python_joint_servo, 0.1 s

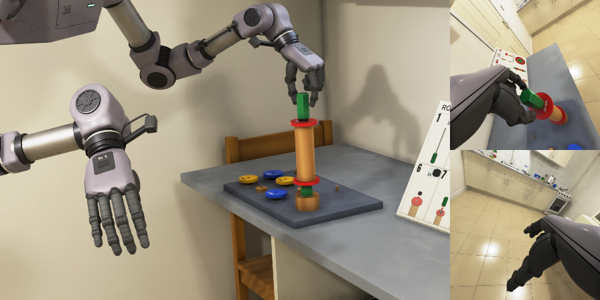R joints -27 7 129 -32 -81 81, 307 -393 229, 24 -2 -97, 28 -96 9, 96, tips 15 -12 123, 26 105 124, 5 106 125, -16 106 122, -40 102 103. L joints 7 36 115 49 -81 -13, 486 358 294, 0 1 -100, -86 51 1, 25, tips 15 -19 125, 23 -74 126, 5 -44 74, -11 -40 66, -27 -38 59. Torso joints 790. Base. Camera 702 -1442 623, -22 95 -24, 97 21 -7
right.servo_j([-0.463, 0.120, 2.244, -0.566, -1.414, 1.414])
right.gripper.move(0.096)
right.move_thumb(0.015, -0.012, 0.123)
right.move_index(0.026, 0.105, 0.124)
right.move_middle(0.005, 0.106, 0.125)
right.move_ring(-0.016, 0.106, 0.122)
right.move_little(-0.040, 0.102, 0.103)
left.servo_j([0.117, 0.624, 2.014, 0.847, -1.414, -0.230])
left.gripper.move(0.025)
left.move_thumb(0.015, -0.019, 0.125)
left.move_index(0.023, -0.074, 0.126)
left.move_middle(0.005, -0.044, 0.074)
left.move_ring(-0.011, -0.040, 0.066)
left.move_little(-0.027, -0.038, 0.059)
torso.move(0.790)
base.move(0.000, 0.000, 0.000)

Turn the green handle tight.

left.servo_j([0.137, 0.645, 1.988, 0.942, -1.423, -0.331])
left.gripper.move(0.015)
left.move_thumb(0.016, -0.029, 0.123)
left.move_index(0.022, -0.065, 0.123)
left.move_middle(0.005, -0.044, 0.073)
left.move_ring(-0.011, -0.040, 0.065)
left.move_little(-0.027, -0.038, 0.058)
base.move(0.000, 0.000, 0.001)
